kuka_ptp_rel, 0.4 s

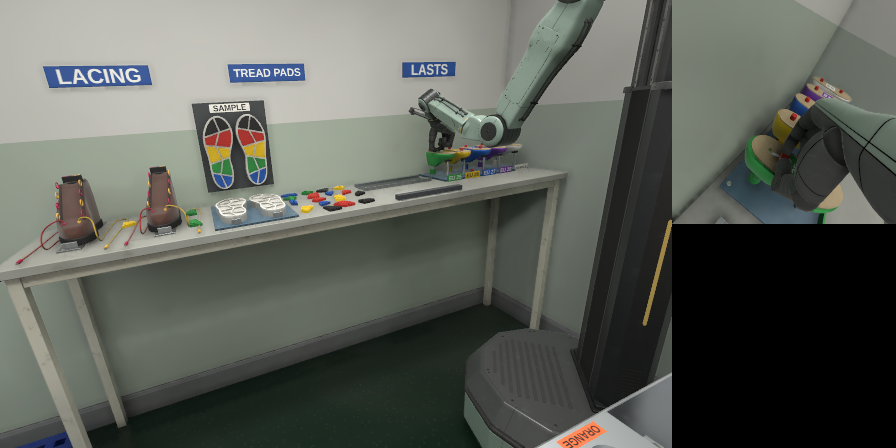R joints 40 25 90 -38 -97 77, 465 -489 929, 15 -14 -98, -57 -82 3, 0, tips 22 42 128, 25 67 131, 8 52 82, -13 49 74. Torso joints 671. Base. Camera 292 1085 1111, 38 -87 -31, -92 -38 -7

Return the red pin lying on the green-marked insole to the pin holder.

PTP_REL {A1 -0.01, A2 0.06, A3 0.46, A4 -0.04, A5 -0.40, A6 -0.30}
GRIP(0.1)
SET_thumb({thumb_x 0.7, thumb_y -1.4, thumb_z 0.1})
SET_index({index_x 1.1, index_y 0.0, index_z -0.9})
SET_middle({middle_x 0.1, middle_y 1.1, middle_z -3.1})
SET_ring({ring_x 0.0, ring_y 1.4, ring_z -3.7})
